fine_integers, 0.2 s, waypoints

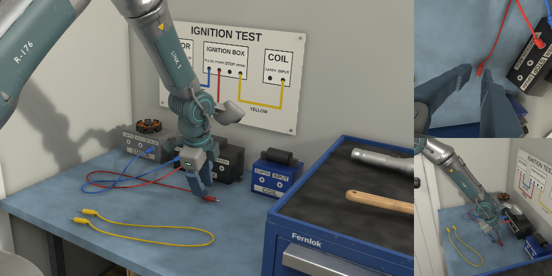R 671 35 854, 35 8 -93, 91 21 36, 24. Base. Camera -113 -529 1351, 76 54 -36, 59 -81 3
67148,3495,85421,17978,22490,4186,2381,0,0,0

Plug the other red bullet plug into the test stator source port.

67455,3650,84616,17965,22513,4170,1281,21,1,-1
